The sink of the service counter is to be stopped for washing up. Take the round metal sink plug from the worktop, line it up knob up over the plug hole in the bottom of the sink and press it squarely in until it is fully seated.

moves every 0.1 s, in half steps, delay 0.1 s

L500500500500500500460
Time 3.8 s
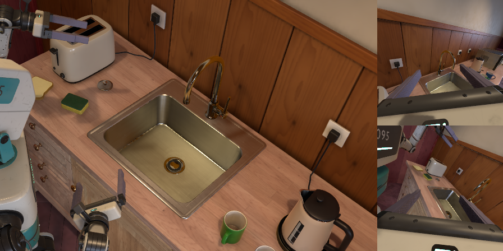C548 R461808469494524597591462516128e444857374 L439757584597523511518473405128e350812589

L506506502500500500460
L512516507500500500460
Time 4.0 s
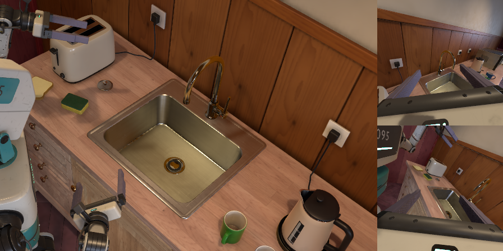C548 R461808469494524597591462516128e444857374 L439757585597522512518473405128e350812589

L528532517
L543550526500500500460
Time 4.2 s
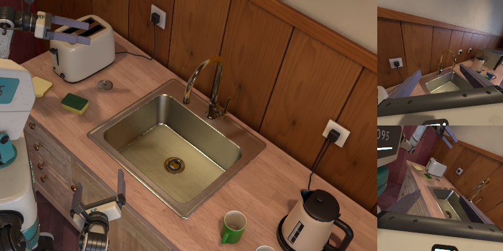C548 R461808469494524597591462515128e444857374 L441759586597522511517473405116e351813589

L555566533500500500461
L560574537
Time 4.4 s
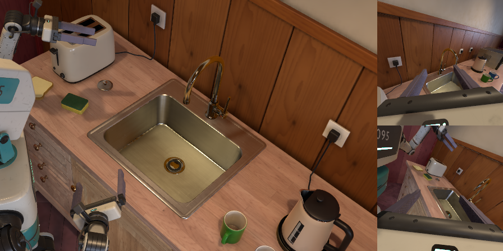C548 R461808469494524597591462515128e444857374 L446765589597523511517473405076e351818588

L560578540
L557580540
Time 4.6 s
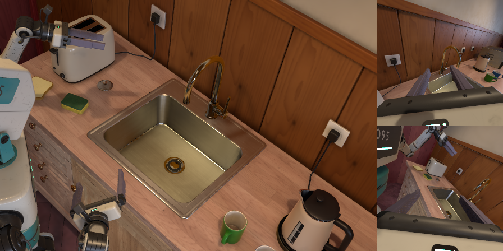C548 R461808469494524597591462515128e444857374 L455776594597523511517473405066e352826585

L555580541498496503500
L552582544497492508500
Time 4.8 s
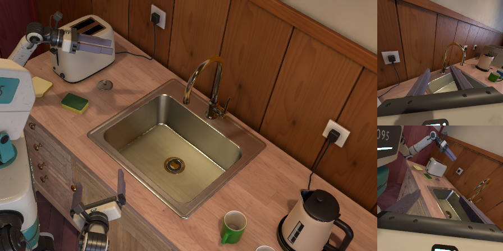C548 R461808469494524597591462515128e444857374 L461785599596524512519473406066e352830583

L543580542494488513500
L532574540491482521500
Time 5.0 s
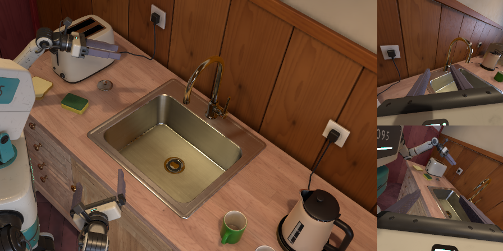C548 R461808469494524597591462515128e444857374 L466794603595529515524472407066e352830583

L523566539489478527500
L517562536489476527500e495430526
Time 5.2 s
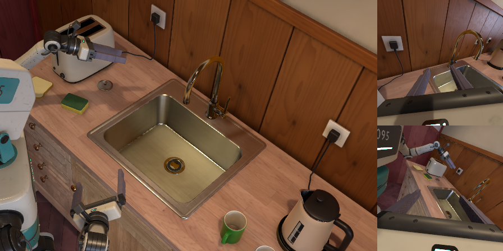C548 R461808469494524597591462515128e444857374 L469802607590539522534471410066e352825586

L507564536489476527500
L499564537489476527500
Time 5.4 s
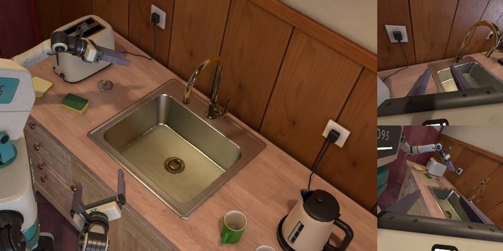C548 R461808469494524597591462515128e444857374 L471809612583549528545472415066e351817588

L483560538489476527500
L467556538489478527500
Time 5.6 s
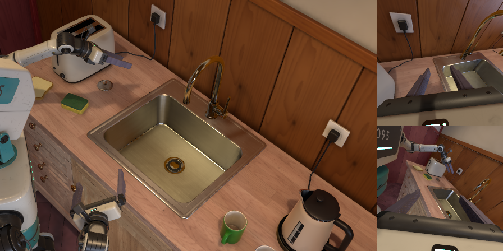C548 R461808469494524597591462515128e444857374 L469816616574558533556474421066e351809590

L457552532489478527500
L449550529489478527500
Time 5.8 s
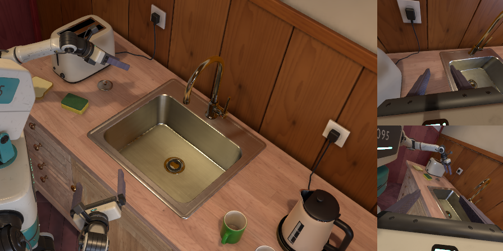C548 R461808469494524597591462515128e444857374 L464822620565567536565476427066e350803591

L448550527489478527500e505480504
L450554527487476526500
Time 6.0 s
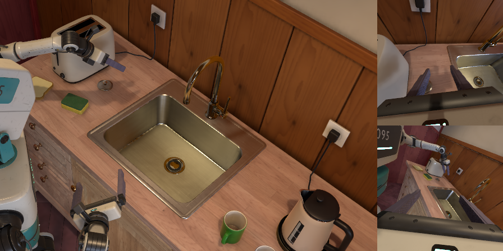C548 R461808469494524597591462515128e444857374 L460826622557573538571480432066e350801591

L457558525489476527500
L463564521489478527500
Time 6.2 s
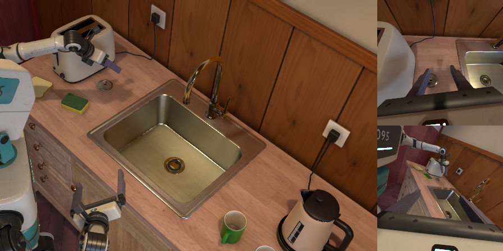C548 R461808469494524597591462515128e444857374 L455832625546579539579484440066e352802591

L471564518490478525500
L477564513490478525500
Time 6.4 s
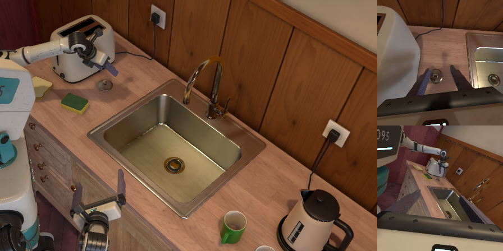C548 R461808469494524597591462515128e444857374 L450841628532586539586491449066e360810591

L487552507491482521500
L493536505496488515500
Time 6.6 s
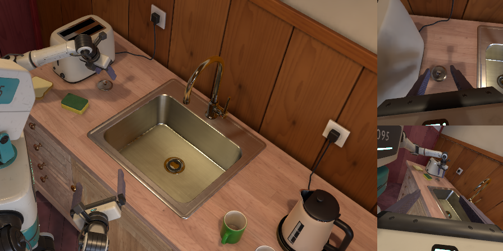C548 R461808469494524597591462515128e444857374 L449847629522590538590497456066e365814591

L498520503498494509500
hold
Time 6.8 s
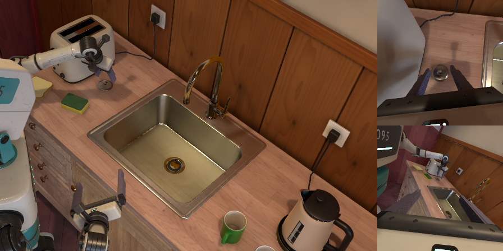C548 R461808469494524597591462515128e444857374 L448849629518591538591500458066e367815591

hold
hold
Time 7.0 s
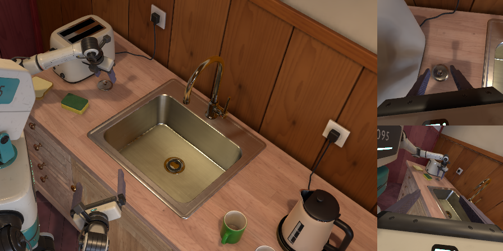C548 R461808469494524597591462515128e444857374 L448850629517591537591500458066e368815591

L498506499
L497514500
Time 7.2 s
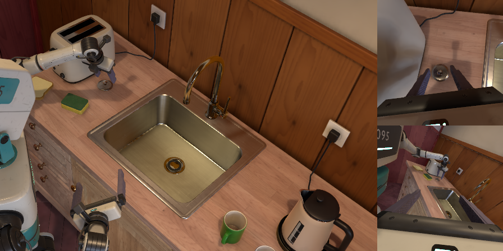C548 R461808469494524597591462516128e444857374 L448850629517591537591500458066e368815591

L497520500
L497524500
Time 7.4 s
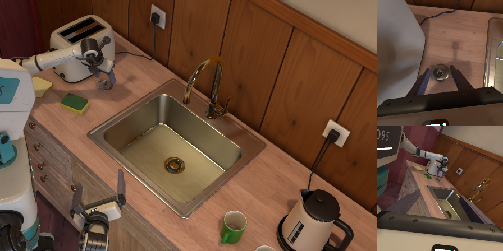C548 R461808469494524597591462516128e444857374 L448852629517591537591500458066e367815591

L499520502
L500514500
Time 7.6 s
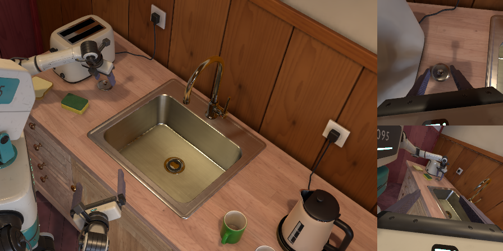C548 R461808469494524597591462516128e444857374 L448854629517591537591500458066e366816591

L500506500
hold
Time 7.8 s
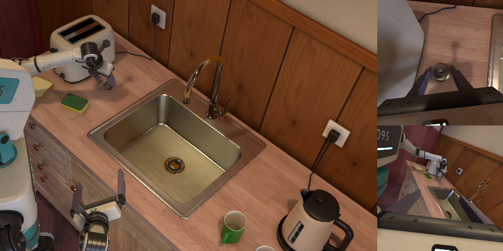C548 R461808469494524597591462516128e444857374 L448856629517591538591500458066e366816590

hold
L500500500500500500460
L500500500500500500460
L500500500500500500460
hold
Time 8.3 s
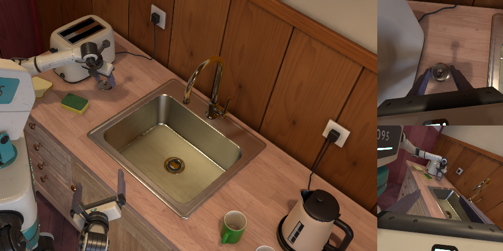C548 R461808469494524597591462516128e444857374 L448856629517591537591500458066e366816590

hold
L500500500500500500460
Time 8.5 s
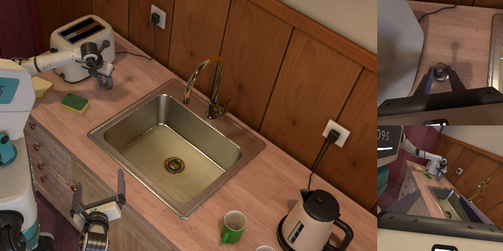C548 R461808469494524597591462516128e444857374 L448856629517591537591500458025e366816590

L500500500500500500475
hold
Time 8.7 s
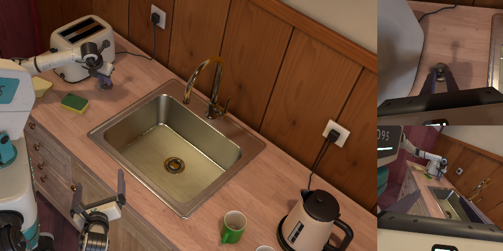C548 R461808469494524597591462516128e444857374 L448856629517591537591500458026e366816590

hold
hold
